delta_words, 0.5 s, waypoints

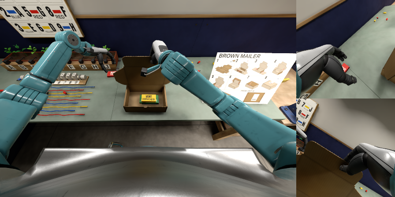R 19 286 406, -24 82 53, 0 -54 84, 0, tips 15 36 124, 20 50 125, 4 49 124. L -234 401 495, 26 96 -13, -33 -4 -94, 72, tips 15 -3 124, 21 -90 125, 4 -90 125. Base. Head 0 57. Camera 566, 0 84 54, 100 0 0

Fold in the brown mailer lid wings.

R down 23 near 19 tipaway 22t502515495i499489495m500497498 L down 1 open 1t500500500i500501500m500501500 B500500500
